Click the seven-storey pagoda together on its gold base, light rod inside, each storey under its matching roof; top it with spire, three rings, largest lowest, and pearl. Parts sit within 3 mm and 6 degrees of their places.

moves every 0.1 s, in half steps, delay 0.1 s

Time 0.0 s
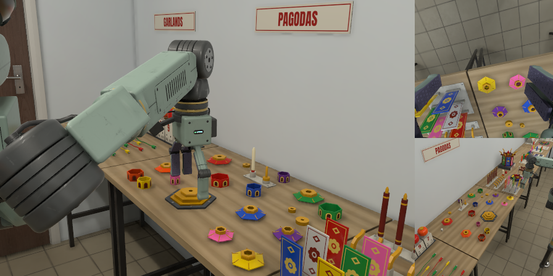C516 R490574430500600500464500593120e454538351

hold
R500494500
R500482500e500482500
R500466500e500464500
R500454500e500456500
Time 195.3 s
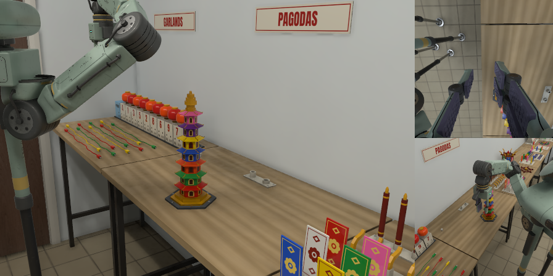C516 R412532579501600500584499555033e451504505

B489508500
hold
hold
hold
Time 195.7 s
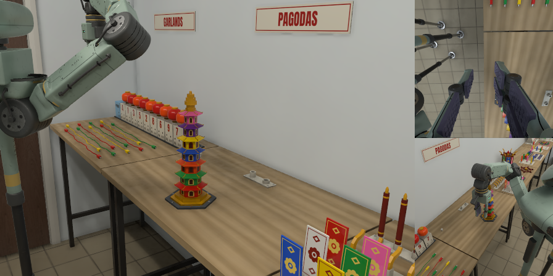C516 R406532583501600500584499555033e446504509

hold
hold
hold
hold
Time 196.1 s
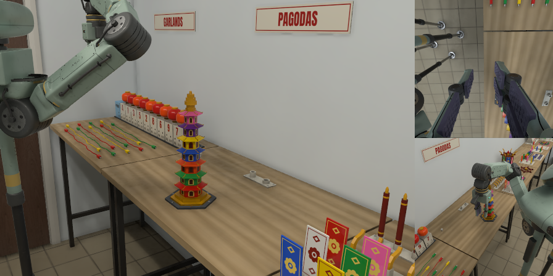C516 R406532583501600500584500555033e446504509

R513498507
R526498516
R547500528
R569502539
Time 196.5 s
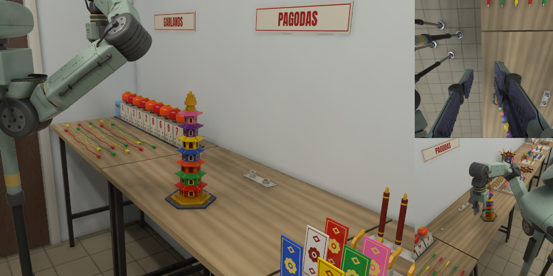C516 R410531585500600500584500555033e446505510

R582506548
R590514553
R587532553
R585548549
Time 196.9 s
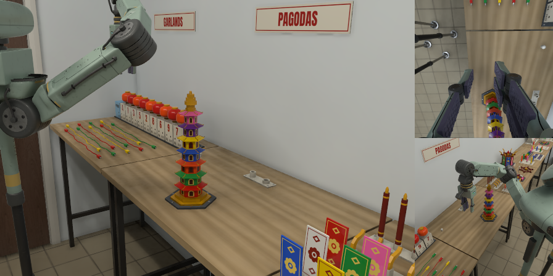C516 R431535597500600499584501555033e450510517

R576562544
R570570541502498499500
R570576541
R568574542
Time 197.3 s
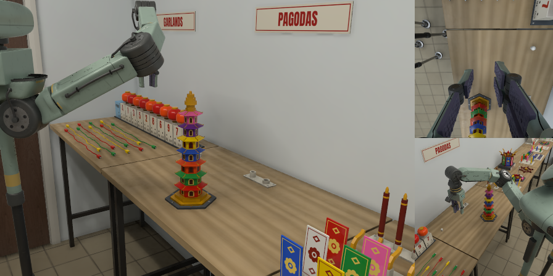C516 R447550607499600499583501555033e454519522

R567574540
R567574540
R570576541
R568576542
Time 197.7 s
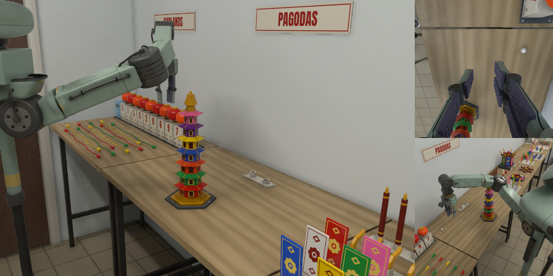C516 R462566616499600499583501555033e457528529

R568576542
R570576541
R570576541
R568576542
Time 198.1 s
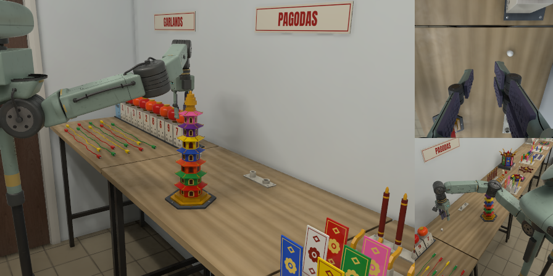C516 R475580624499600499583501555033e457534536

R565578539
R560584535
R542584526
R527582518
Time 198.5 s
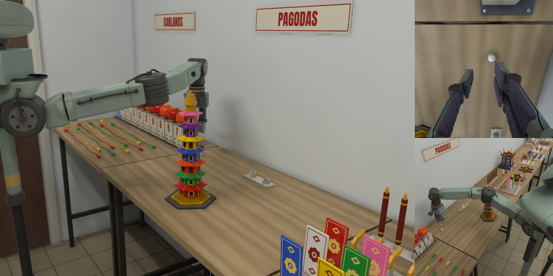C516 R488598632499600499583501555033e455544547

R514562511
R504538504
R500518500
hold
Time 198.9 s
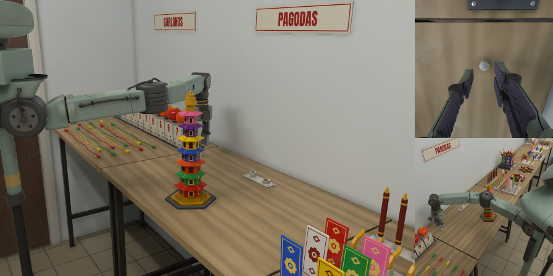C516 R490610634500600500583500555033e455551551

R500500500
hold
R500502500
R501512502
R501524502
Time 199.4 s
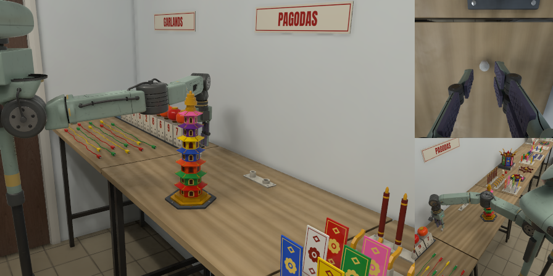C516 R491611634500600500583500555033e455552550

R499536503
R499544503
R501536502
R500524500
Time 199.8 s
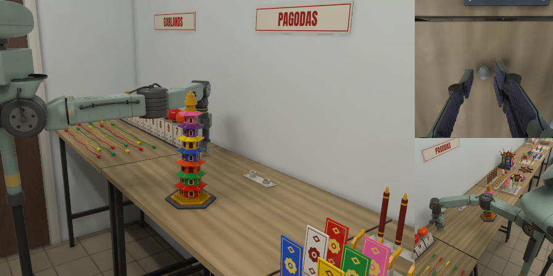C516 R490619634500600500583500555033e455555551

R500510500
hold
hold
R500498500500500500467
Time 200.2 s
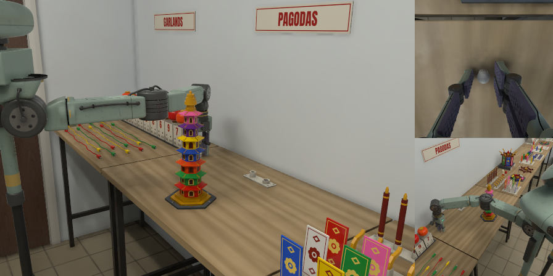C516 R491621634500600500583500555033e455556551

hold
hold
hold
hold
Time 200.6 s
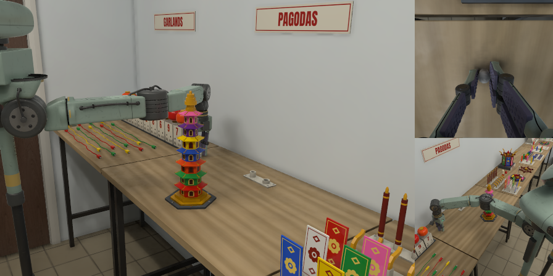C516 R491620634500600500583500555017e455556551

hold
hold
hold
hold
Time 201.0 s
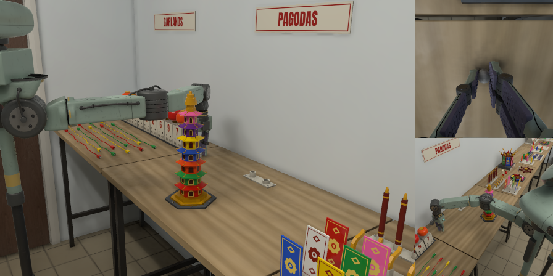C516 R491620634500600500583500555016e455556551

hold
R500488500
R500470500
R500442500
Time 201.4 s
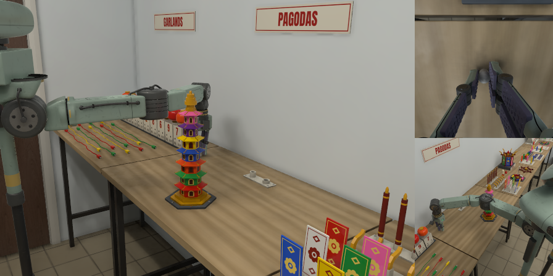C516 R491619634500600500583500555016e455556551

R499418498
R498406487
R498406470
R497416445
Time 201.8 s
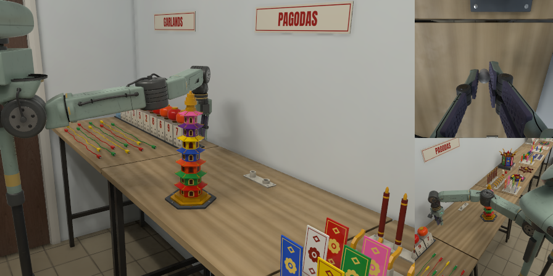C516 R490600632500600500583499555016e455547550

R494426427
R493430416
R495430411
R494434413
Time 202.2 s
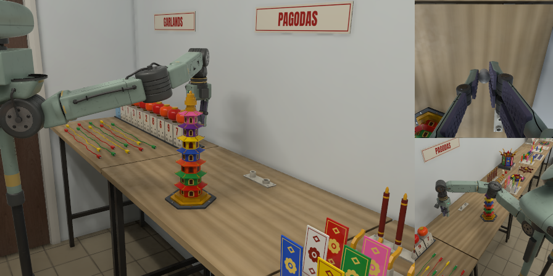C516 R490583616501600501583499555016e459538534

R494436413
R494434413498498501500
R493434411e494474429
R494434413
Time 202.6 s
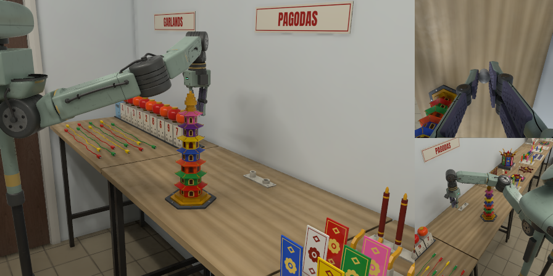C516 R488567594501600500583499556016e459529512

R495432411
R496434412
R494436413
R493434411
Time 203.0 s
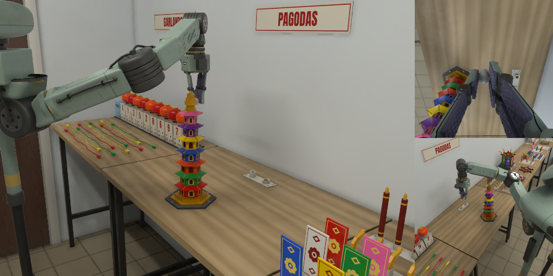C516 R487552575501600500583499556016e455523496

R495432411
R496434412
R495436411
R495446406e460470444
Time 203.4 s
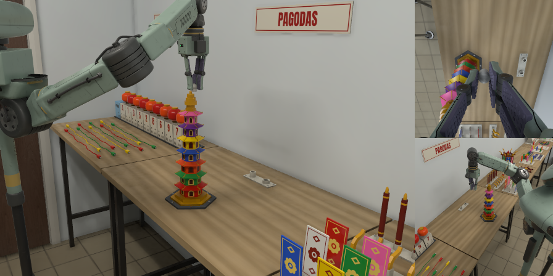C516 R486538555501600500583499556016e448517484

R495458402e448464437
R493476403e450476436
R494494409e458492438
R496504435e471502456
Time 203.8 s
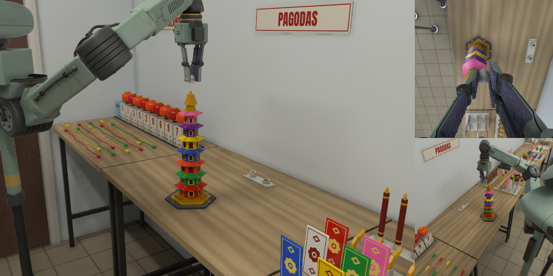C516 R485532534501600500583499556016e438513469

R499504458e483502475
R500502482
hold
hold
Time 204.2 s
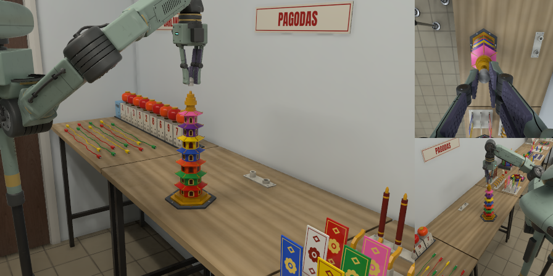C516 R485532529500600500583500556016e436513466

hold
hold
hold
R501502502
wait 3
R499506498
R499512498
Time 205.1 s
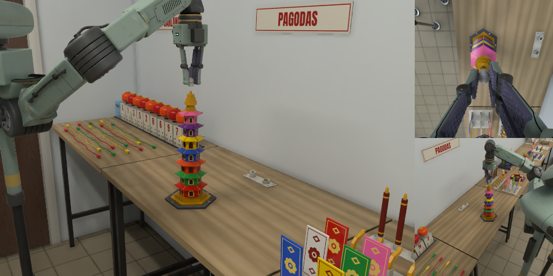C516 R485533529500600500583500556016e436514466

R500516500
R500518500
R500518500
R500518500501500502500
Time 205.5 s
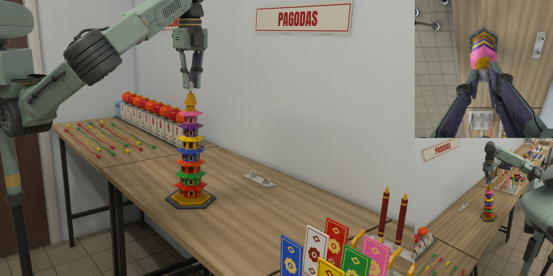C516 R485536529500600500583500556016e436515464

R500520500
R502522499
R504528498
R504532500
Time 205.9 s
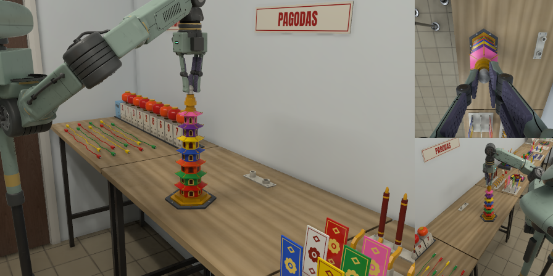C516 R485538529500600500583500556016e436516463

R504532500
hold
hold
R504520500
R502508499
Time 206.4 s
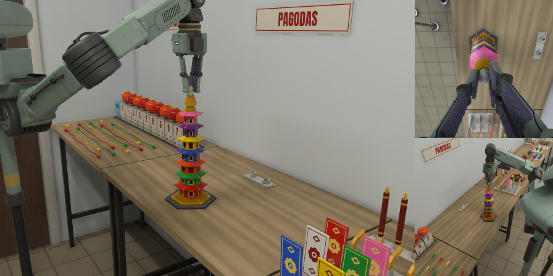C516 R485538529501600500583499556016e436517464

R502502499
R500498500500500500513
hold
hold
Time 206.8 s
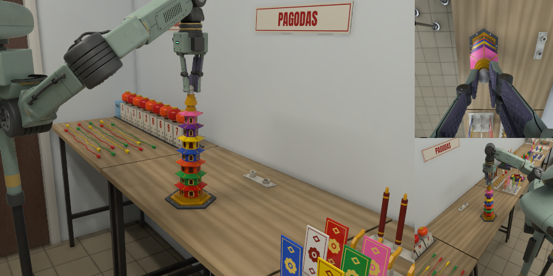C516 R485538529500600500583500556016e436516464

hold
R500498500500500500540
R500490500500500500540
R499480503500500500540
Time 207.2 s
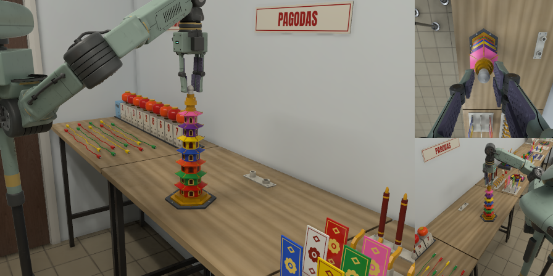C516 R485538529500600500583500556036e436516464

R496472506498500501540
R491470513
R476478532
R461492551
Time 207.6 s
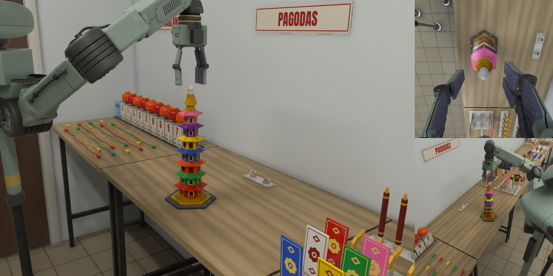C516 R484532531500600500583501556070e436512467

R451498567
R447500572e502478526
R452500565e501480524
R458500555501500502500e503484523
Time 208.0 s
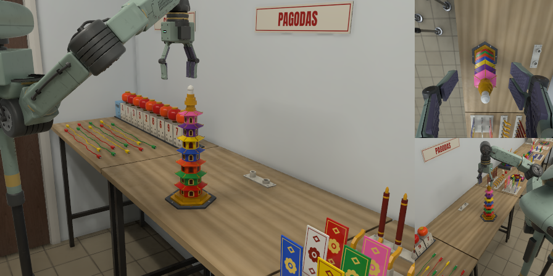C516 R474531543500600499583501556079e437509471

R471500539
R484500522
R493500508
R497500504
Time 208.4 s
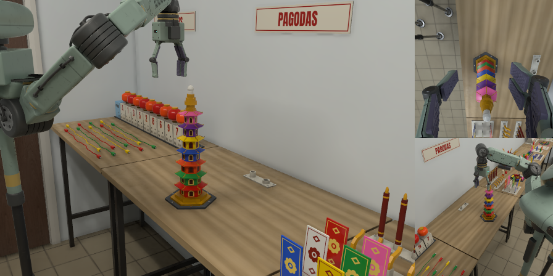C516 R467531552499600499583501556079e437506476

hold
hold
hold
hold
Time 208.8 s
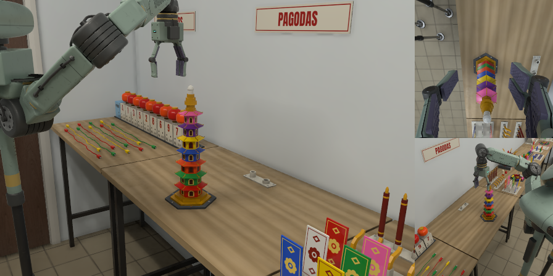C516 R467531553499600499583501556079e437506476

hold
hold
hold
hold
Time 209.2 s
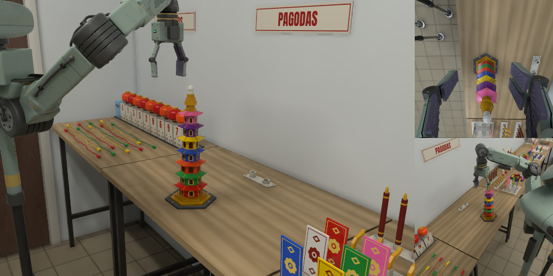C516 R467531553499600500583501556079e437506476

hold
hold
hold
hold
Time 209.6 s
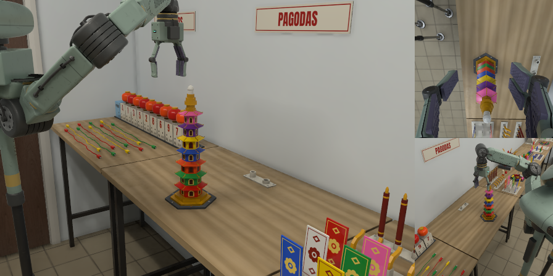C516 R467531553499600500583501556079e437506476

done
